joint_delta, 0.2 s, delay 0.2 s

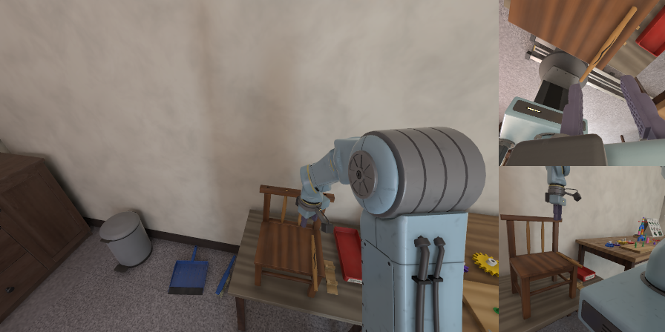R joints -21 23 -9 113 -9 51 -47, 492 106 953, 0 0 -100, 68 -73 0, 40. Torso joints 482. Camera 26 202 1487, 81 17 -57, 20 -98 0

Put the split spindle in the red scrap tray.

R477517467564561414649500
